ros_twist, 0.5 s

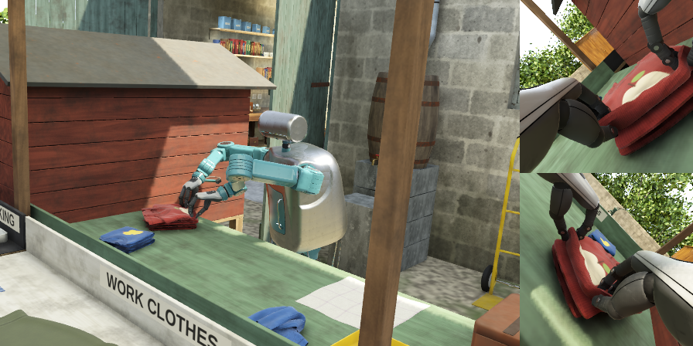R 534 -155 61, 25 21 -95, 71 63 32, 2, tips 20 40 123, 23 58 125, 4 56 125. L 527 -9 61, 45 -1 -89, -89 1 -45, 4, tips 13 -38 124, 20 -57 125, 4 -58 126. Base. Camera 984 2136 718, -32 -93 -20, -95 31 6

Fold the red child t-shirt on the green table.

right_twist: {linear: {x: 0.009, y: 0.003, z: 0.006}, angular: {x: -0.01, y: 0.04, z: 0.00}}
right_gripper: {position: 0.024}
right_thumb: {thumb_x: -0.009, thumb_y: -0.067, thumb_z: 0.018}
right_index: {index_x: 0.001, index_y: 0.048, index_z: 0.012}
right_middle: {middle_x: 0.002, middle_y: 0.036, middle_z: 0.007}
left_twist: {linear: {x: 0.008, y: -0.001, z: 0.005}, angular: {x: 0.01, y: 0.11, z: 0.00}}
left_gripper: {position: 0.022}
left_thumb: {thumb_x: -0.003, thumb_y: 0.066, thumb_z: 0.017}
left_index: {index_x: 0.003, index_y: -0.048, index_z: 0.012}
left_middle: {middle_x: 0.000, middle_y: -0.034, middle_z: 0.008}
cmd_vel: {linear: {x: 0.000, y: -0.001}, angular: {z: 0.000}}
